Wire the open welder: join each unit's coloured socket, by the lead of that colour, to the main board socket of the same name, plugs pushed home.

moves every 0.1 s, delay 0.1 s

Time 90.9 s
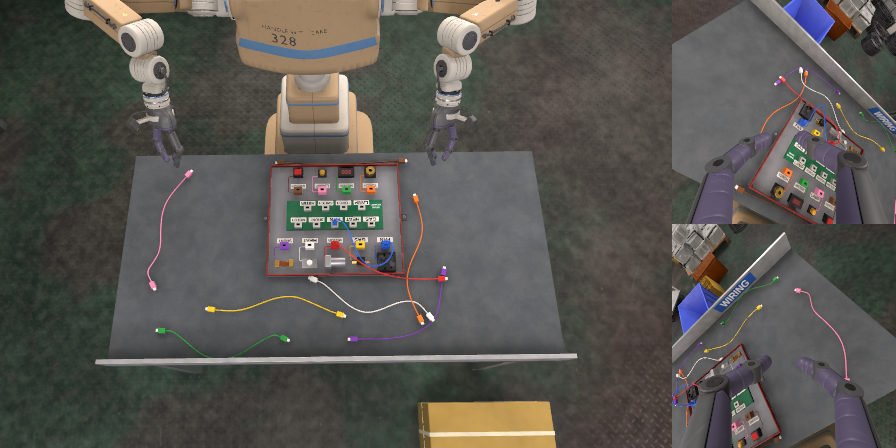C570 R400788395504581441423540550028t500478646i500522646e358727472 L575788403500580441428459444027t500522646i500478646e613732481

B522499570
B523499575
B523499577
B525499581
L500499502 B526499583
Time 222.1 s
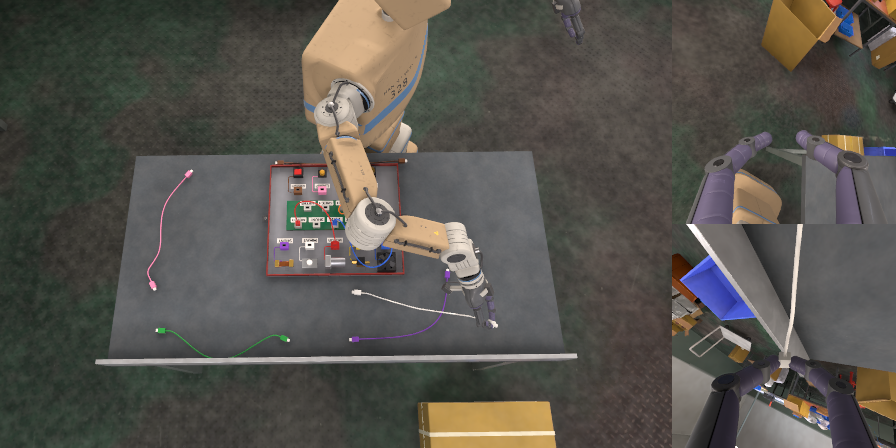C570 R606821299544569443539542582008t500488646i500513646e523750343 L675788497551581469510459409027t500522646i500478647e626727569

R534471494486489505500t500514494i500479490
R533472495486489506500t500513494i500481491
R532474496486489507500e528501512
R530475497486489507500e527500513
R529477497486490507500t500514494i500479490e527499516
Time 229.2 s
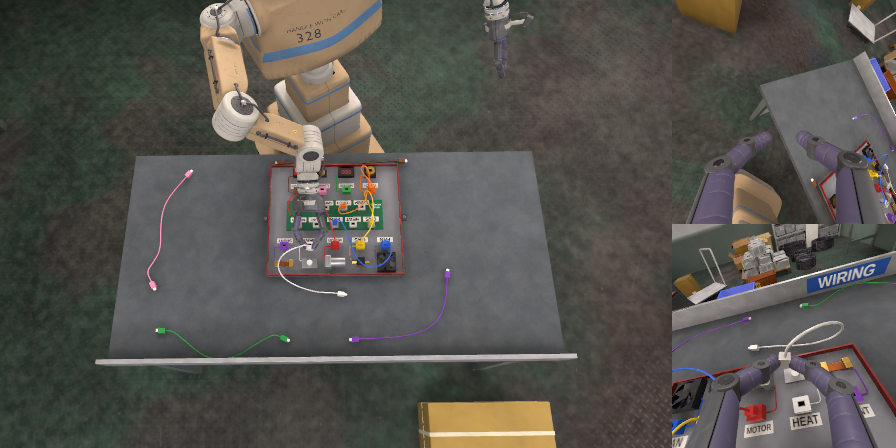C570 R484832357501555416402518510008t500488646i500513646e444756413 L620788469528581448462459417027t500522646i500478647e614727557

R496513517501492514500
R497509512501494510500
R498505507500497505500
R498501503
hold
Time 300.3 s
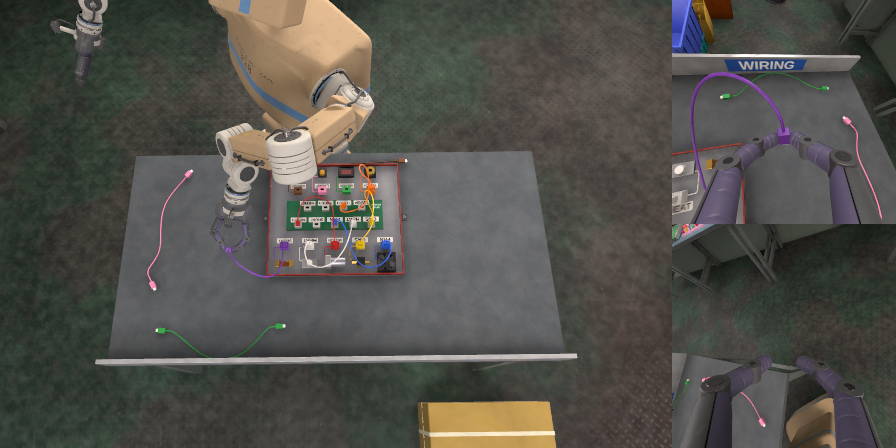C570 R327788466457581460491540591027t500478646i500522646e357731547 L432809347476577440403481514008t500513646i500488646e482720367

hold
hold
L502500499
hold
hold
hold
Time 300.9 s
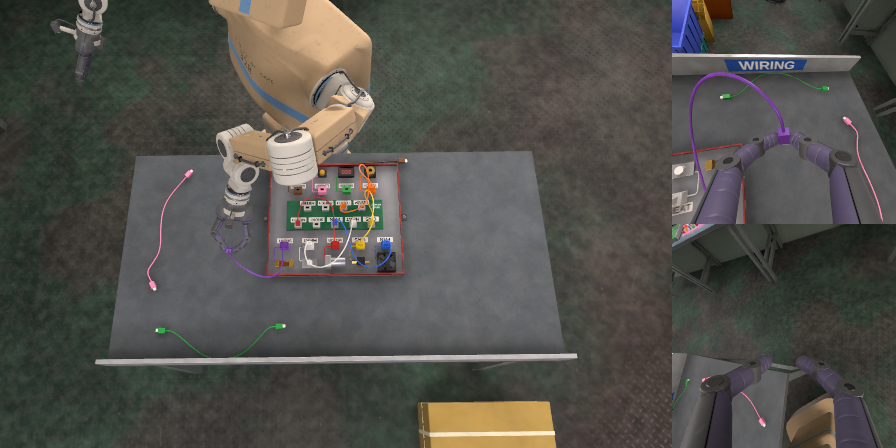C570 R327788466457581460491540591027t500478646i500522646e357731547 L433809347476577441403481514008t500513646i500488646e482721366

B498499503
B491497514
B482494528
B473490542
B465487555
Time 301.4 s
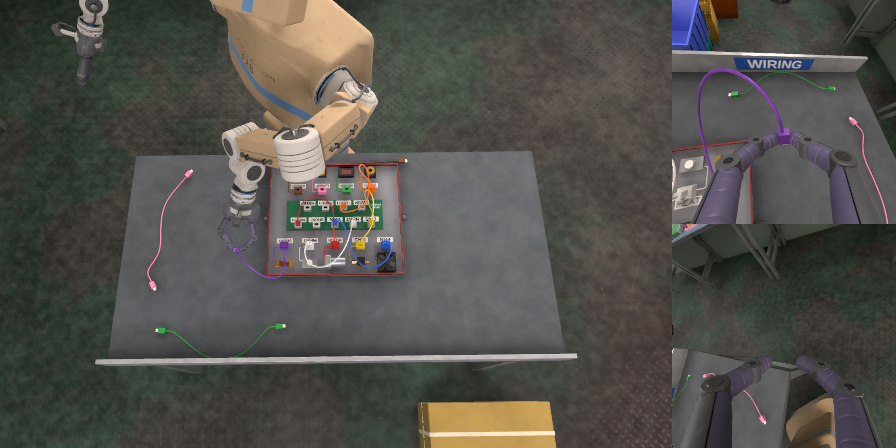C570 R330788462459581457485540590027t500478646i500522646e356731545 L442809349480577439402481508008t500513646i500488646e494720374

B459485564
B455483569
B452482574
B454482572
B456483569
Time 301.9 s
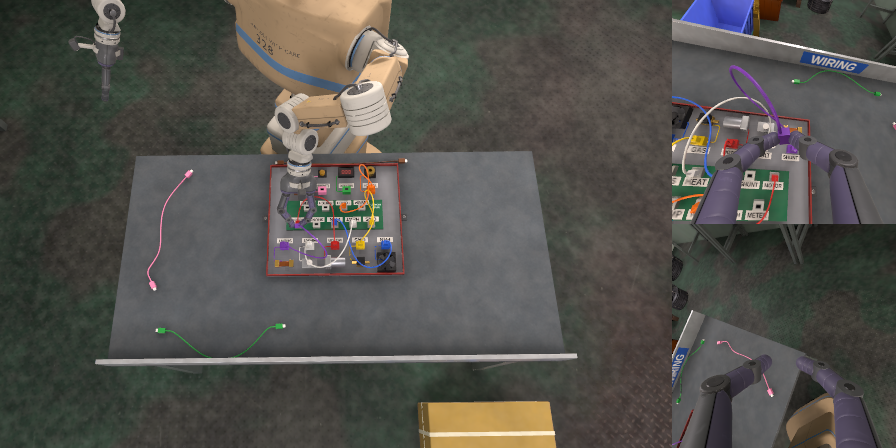C570 R348788451471581449464540584027t500478646i500522646e352731536 L485809369495577436403481484008t500513646i500488646e530721406

B461485562
B467488551
B475491540
B485494524
B494498510
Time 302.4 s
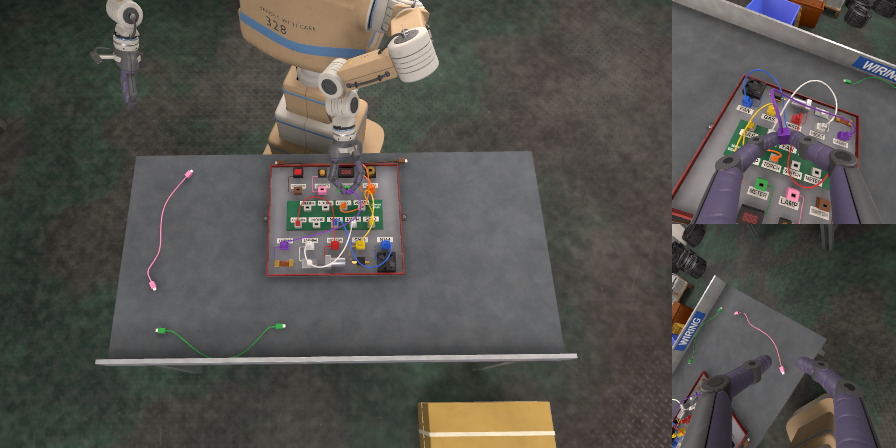C570 R364788445481581444448541575027t500478646i500522646e351731529 L514809391507577436408481466008t500513646i500488646e548721432

hold
hold
hold
hold
hold
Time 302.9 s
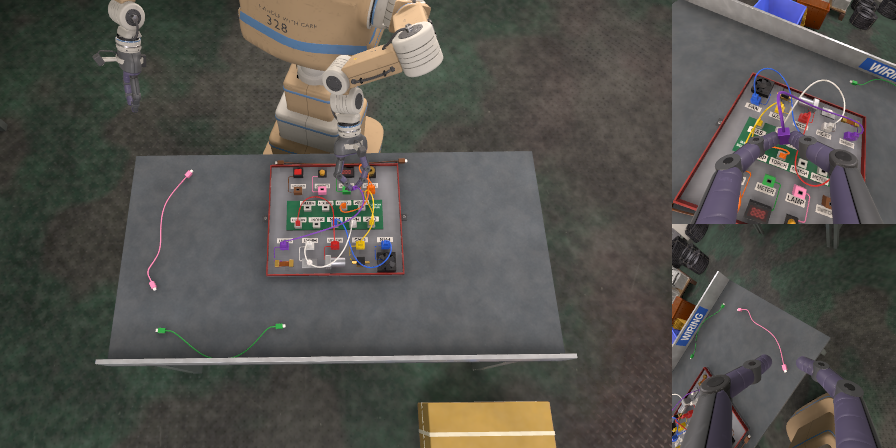C570 R364788444482581444447540575027t500478646i500522646e351731529 L515809391508577437408481465008t500513646i500488646e549721433

hold
hold
L493505496497503498500
L484511492494507495500
L475518489491510493500
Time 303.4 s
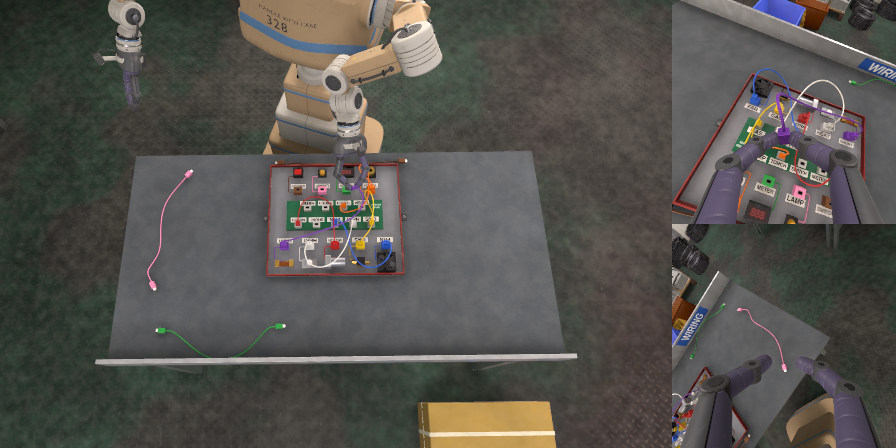C570 R364788444482581444448540575027t500478646i500522646e351731529 L513811390508575434407482468008t500513646i500488646e543723431

L470524487488512492500t500486494i500519491
L470529488487513492500t500483492i500523488
L470532489487513491500t500481490i500527485
L472534491487513491500t500478488i500530482
L473537492487513492500t500476487i500534479
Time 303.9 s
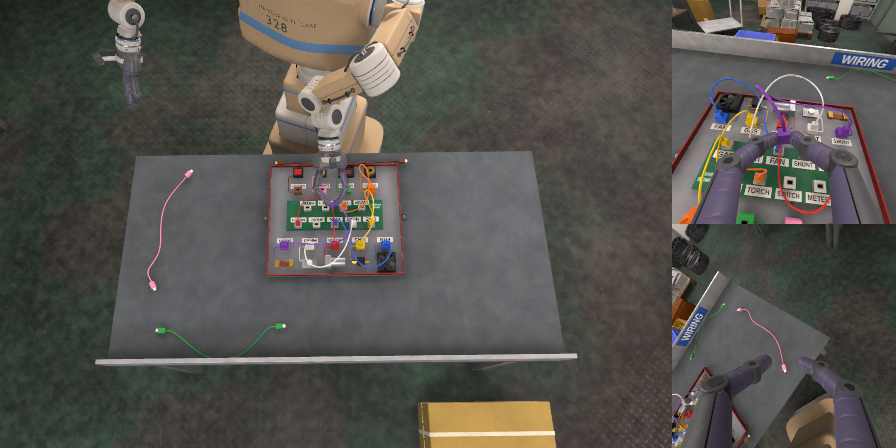C570 R364788444482581444448540575027t500478646i500522646e351731529 L497825383503559419401494491008t500512646i500488646e519742430

L478533494489511493500t500474486i500537476
L485525497492508495500t500475486e486538502
L493513499496505498500e497523500
Re500501499 L500505500498502499500e501510499
Lt500477488i500534479
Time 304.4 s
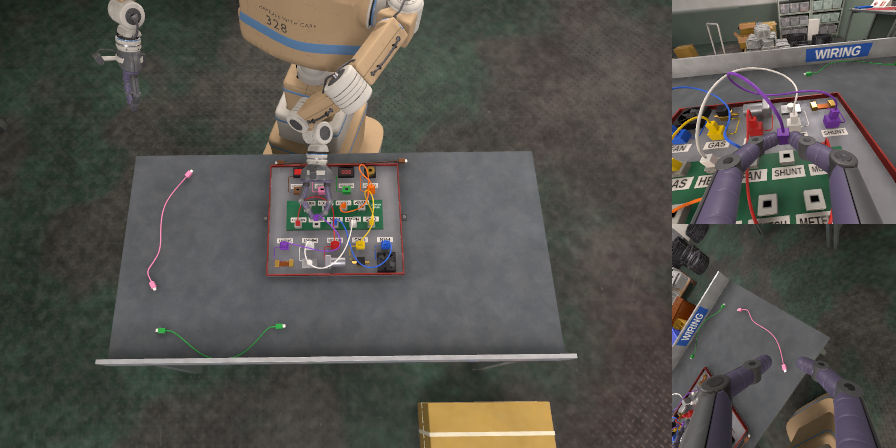C570 R364789444482581444448540575027t500478646i500522646e352732530 L488839380496547412400504506007t500512645i500488646e512758431

Lt500483492i500526486
Lt500489496i500518492
hold
Lt500488495
L501500502
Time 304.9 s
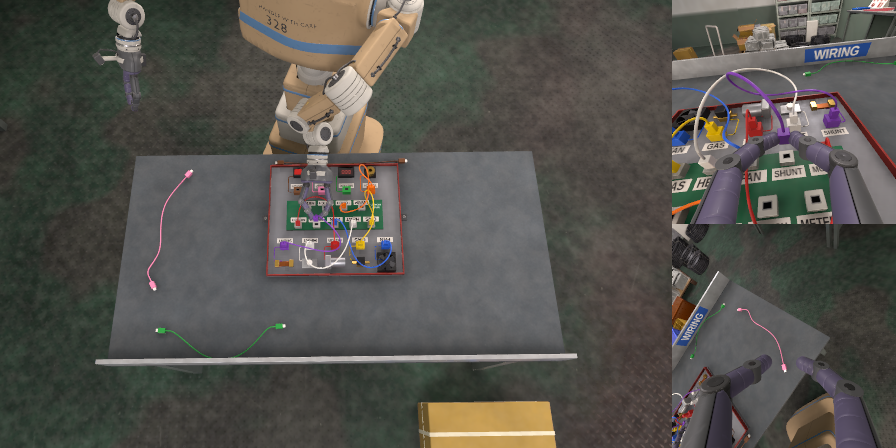C570 R364788444482581444448541575027t500478646i500522646e352731529 L488838380496547412400504507008t500513646i500488646e512757431

L501507505503499501500
L500515507505498501500e504509496
L501514504e506512495
L501510500502499500500e506511497
L501507498501500500500e506507496
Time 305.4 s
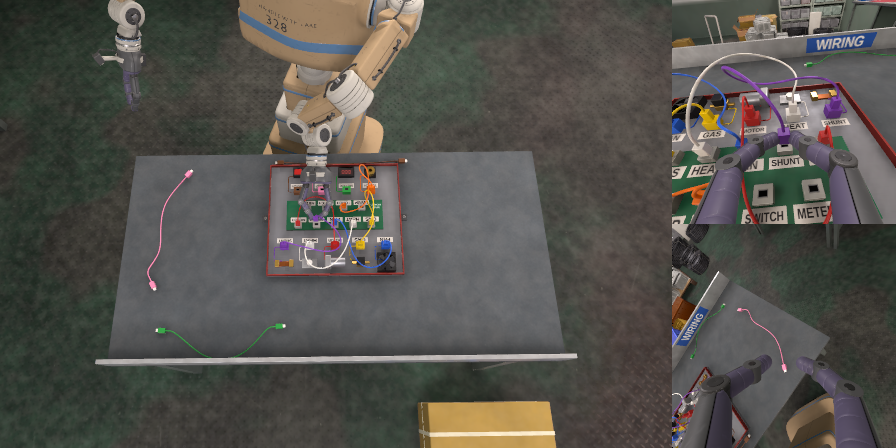C570 R364788444482581444448540575027t500478646i500522646e351731529 L488844381498551414400503505008t500513646i500488646e514762430

L502504498e507508497
L502503499e507508497
L501502499e506506497
L501503500t500486494i500520491e505507498
L501504501t500487495i500518492e504507499
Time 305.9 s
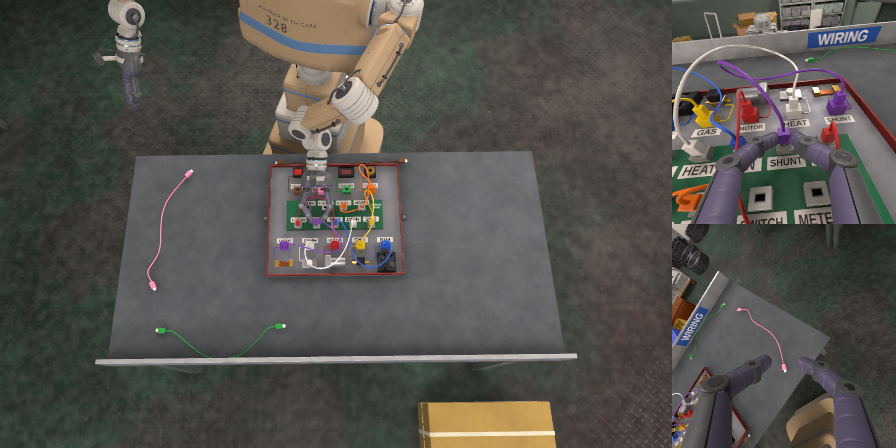C570 R364788444482581444448541575027t500478646i500522646e352731529 L487846380498551414400503504008t500513646i500488646e517766429

L501505501t500486494i500520491e504508499
L502507501t500484492i500524488e504510500
L502509501t500482491i500528485e505510499
L501508500t500479489i500531482e504508499
Lt500477488i500534479
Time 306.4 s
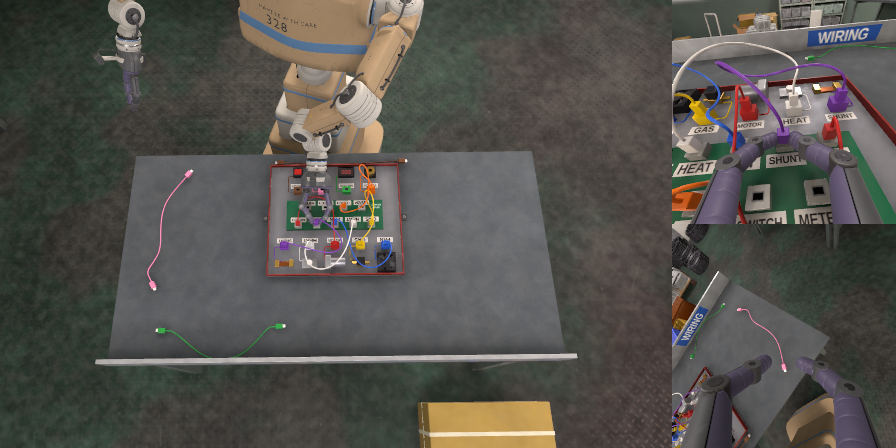C570 R364788444482581444448541575027t500478646i500522646e352731529 L487848380498551414400503505007t500512645i500488646e519769428

Lt500475486i500537476
L502505501
hold
Li500537477
R503500502501500500500 L501502501t500483491i500527485
R504501503502499499500 L501500501t500498498i500508496
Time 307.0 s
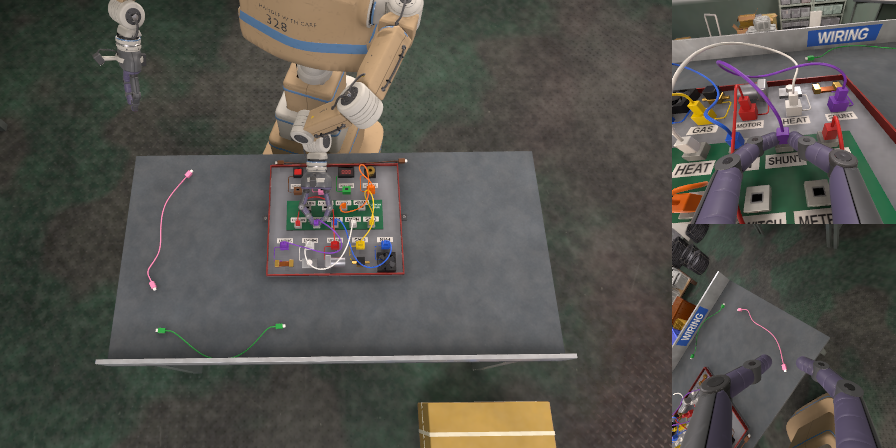C570 R364789444482581444448540575027t500478646i500522646e352731529 L487849380498551414400503505007t500511645i500488646e519769428

R505503504502499499500 L501499501t500509501i500493500
R505504506502499499500 L501498501t500511501i500490501
R505505507503499499500 Lt500511501i500489501
R506505507504499498500 L501496502t500505501i500493501
R506505506504498498500 L502486509501500500500t500501500i500498500
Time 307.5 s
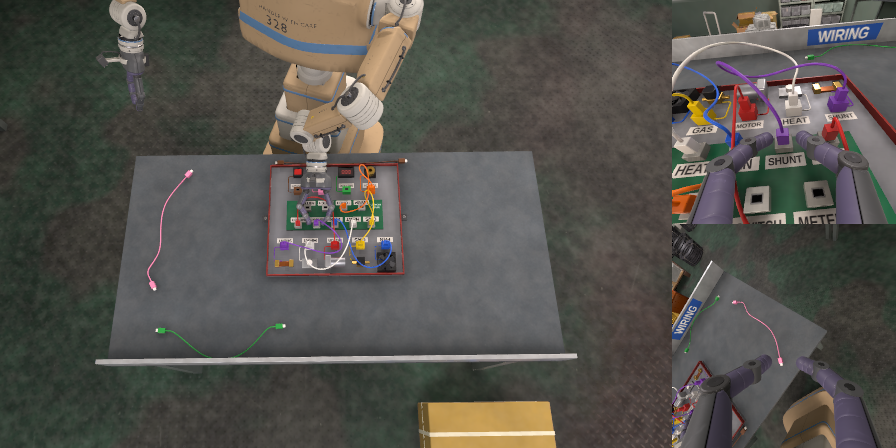C570 R367792447485584448447537576027t500478646i500522646e351731529 L487848380497551414400503505029t500523646i500477647e519769428

R506505505503498499500 L502474516504500500500t500499500i500501500e498477499
R506505506503499499500 L501462523509500500500e497455501
R506505507503499499500 L502454527514500500500t500499500e503434503
R506505506503499498500 L504449524518499499500e513424507
R506505506503499498500 L505450517519498499500e526431508
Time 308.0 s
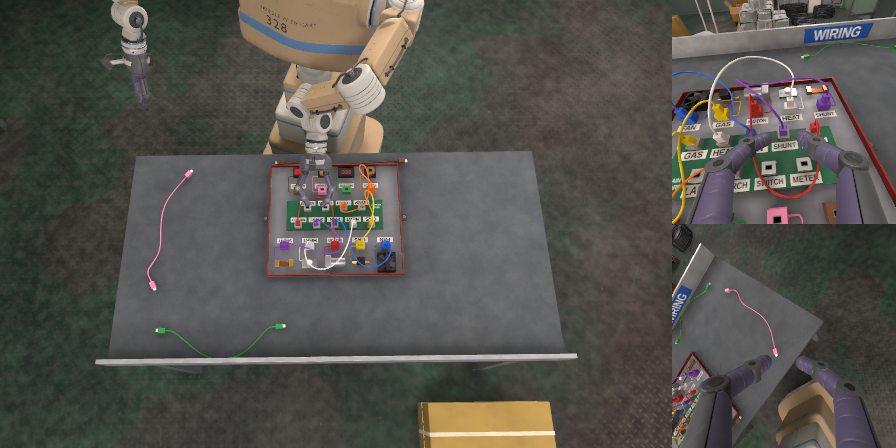C570 R369795450489587453446535577027t500478646i500522646e351732529 L488829391497566425400502505027t500522646i500478646e521743429

R506505506503498499500 L513450508519498503500e548445504
R506505505503498499500 L524452499516497508500
R507505505504499498500 L536458492512494512500
R507505506504499498500 L544464489508492514500
R506505507503499499500 L548466489506491515500
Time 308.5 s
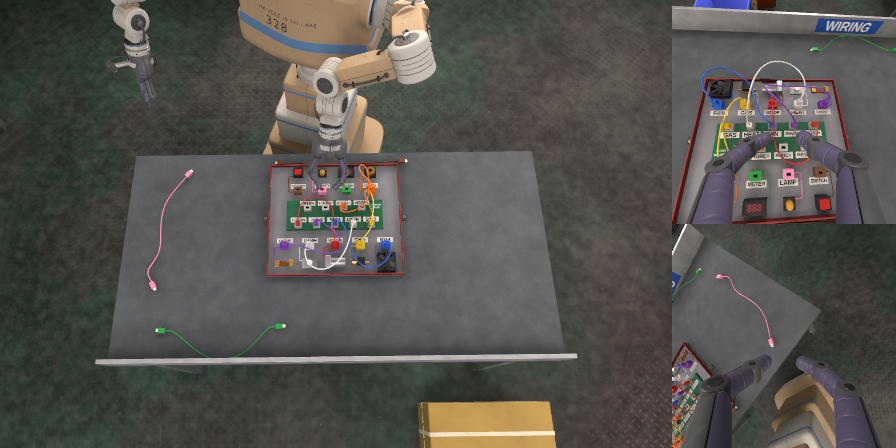C570 R372799452493591458445531578027t500478646i500522646e351732528 L502807390490582443401485496027t500522646i500478646e555724431

R505505507503499499500 L547468490504490514500
R505505506503498498500 L548467491503489514500
R505505506503498498500 L546469492503490513500
R504504505503499499500 L539474493502492511500e545510522
R503503504 L529481495501493508500e529507517
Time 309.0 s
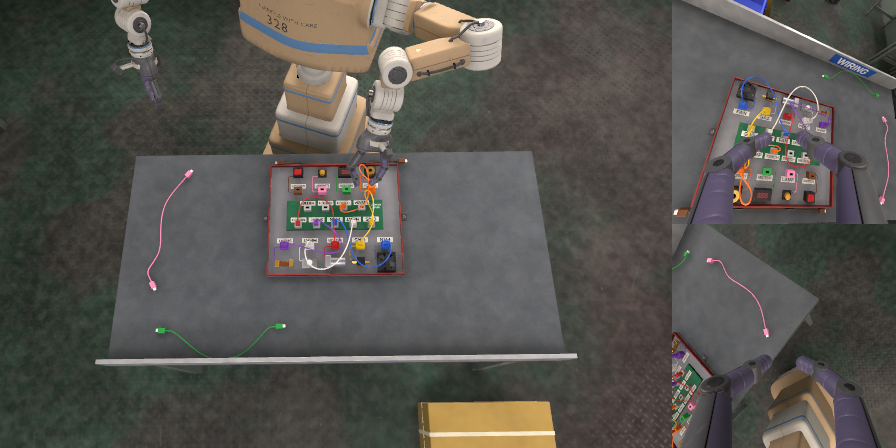C570 R374802455496593463444528578027t500478646i500522646e351733527 L525791385479581445410462479027t500522646i500478646e589727442

R502501502501500500500 L516489498
L505496500500499501500
hold
hold
R500499502
hold
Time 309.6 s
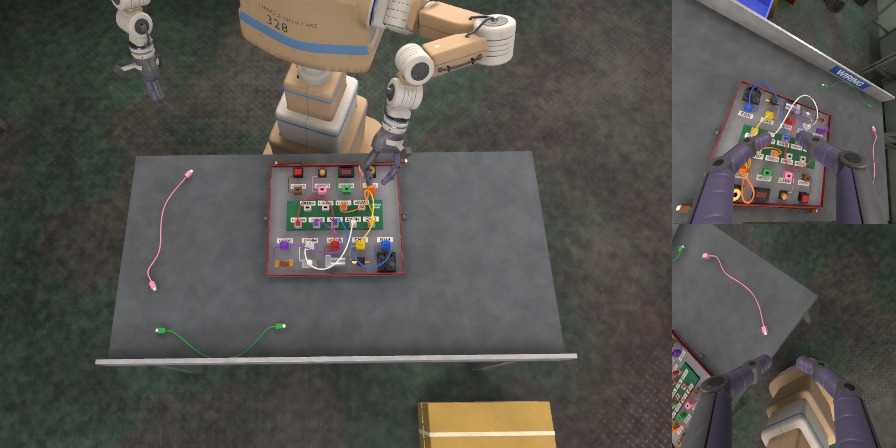C570 R375803456496593464444528578027t500478646i500522646e351733527 L529788384478580445412459475027t500522646i500478646e593729445

L500498502
hold
hold
hold
B502500501
B509499506
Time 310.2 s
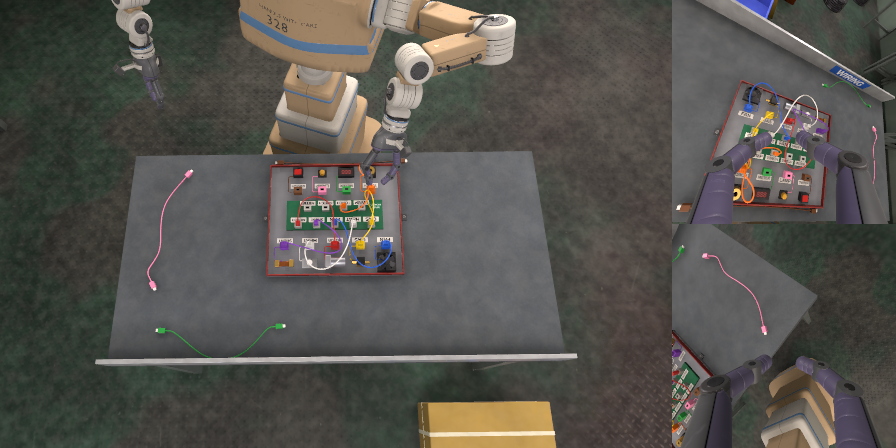C570 R375803456496593464444528578027t500478646i500522646e351733526 L529788385478580445412459475027t500522646i500478646e593729445

B518497512
B527496518
B534495522
B539494525
L500498502 B541494527
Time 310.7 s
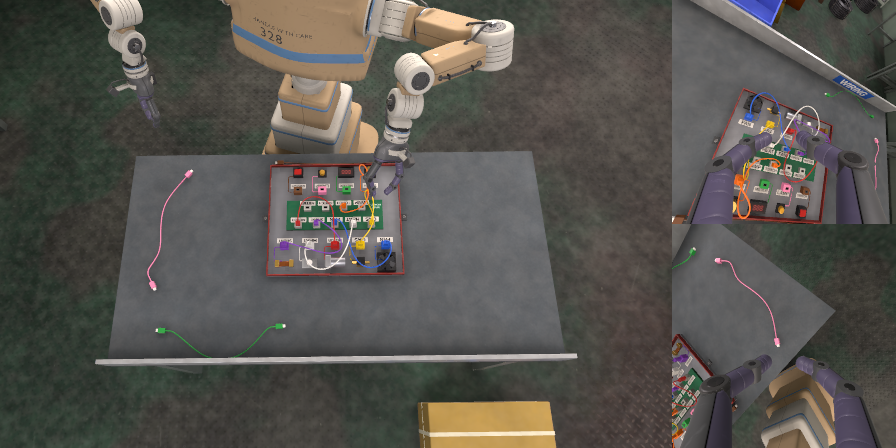C570 R372803434499593464439527574027t500478646i500522646e344733503 L532788374482581444414459469027t500522646i500478646e591729439

B541494527
B539494526
B534495523
B526497517
B518498511
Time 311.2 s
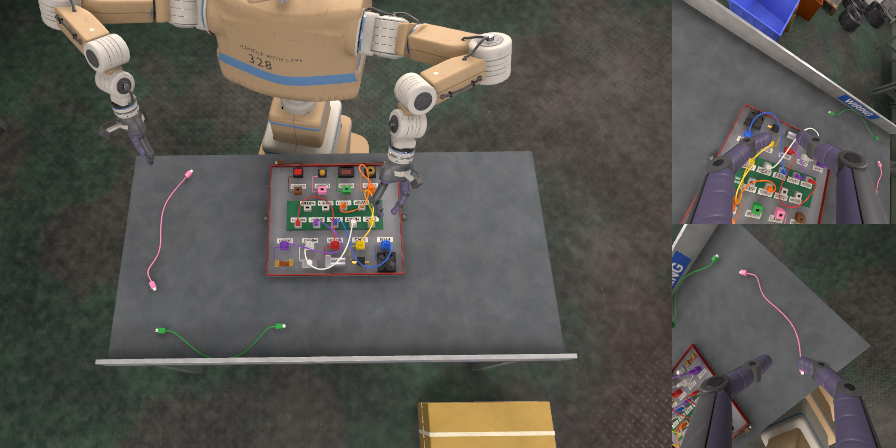C570 R372803408502593464432527568027t500478646i500522646e338733475 L536788362487581442417459462027t500522646i500478646e590728432

B508499505
hold
hold
R505506507504498499500
R510516511509496497500
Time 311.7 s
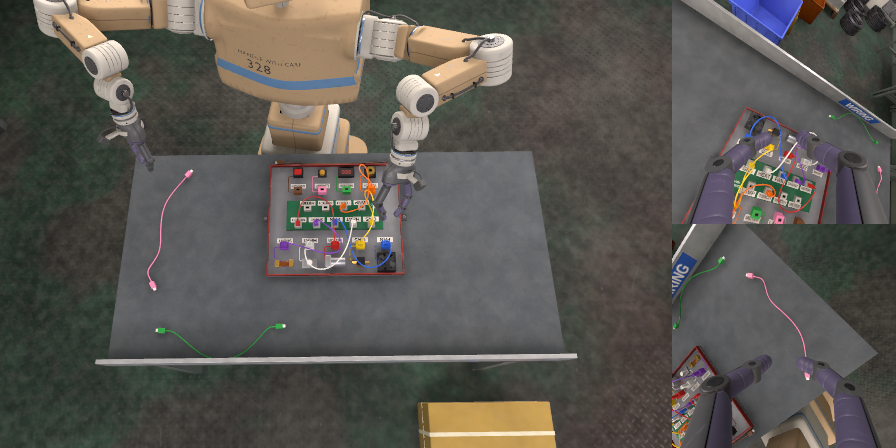C570 R373804407503594466431527567027t500478646i500522646e337733471 L536788361487580442417459461027t500522646i500478646e590728431

R513524516512495496500
R514527520514495496500
R513530520516494495500
R511532518517494495500
R508535514517494495500
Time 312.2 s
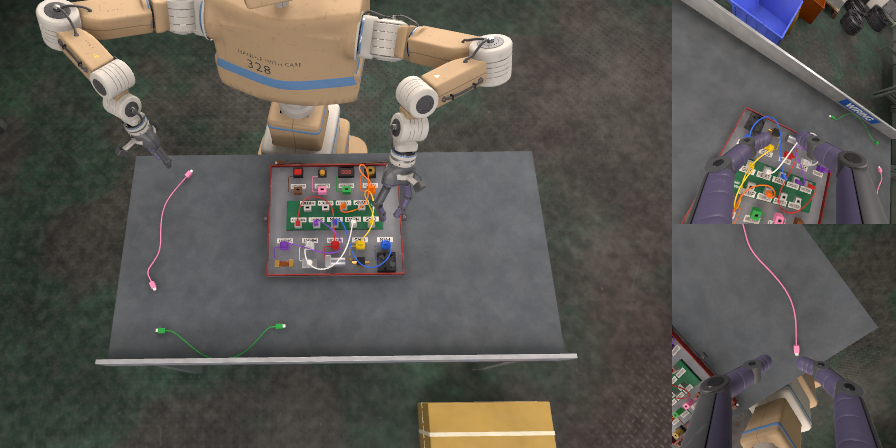C570 R380820416512599493426514566027t500478646i500522646e340738463 L536788361487580442417459461027t500522646i500478646e590728431

R506536511516494495500
R505537509516495495500e514515472
R504537508515495496500
R503532506513496497500
R502523504509497497500
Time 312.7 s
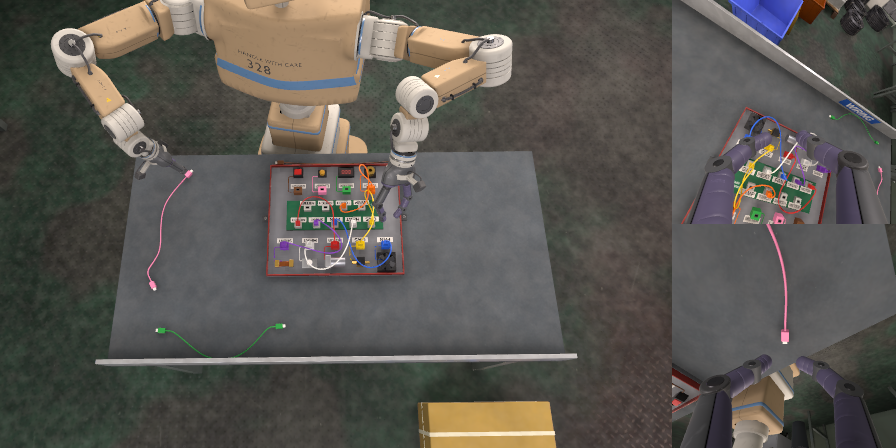C570 R383839421519595523420501561027t500478646i500522646e347747449 L536788361487580442417459461027t500522646i500478646e590728431

R501513503505498498500
hold
hold
hold
hold
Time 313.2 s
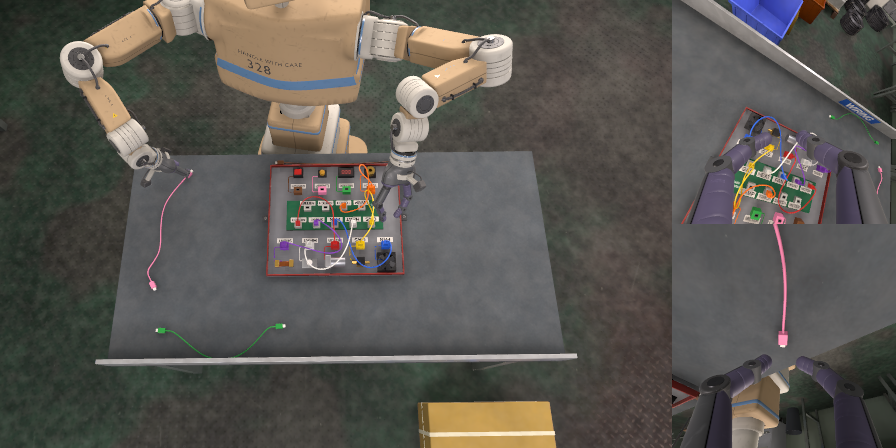C570 R383843422521594528419500559027t500478646i500522646e349749446 L537788361487580442417459461027t500522646i500478646e590728431

hold
R499499501
R498499501
hold
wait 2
R502510501503499498500
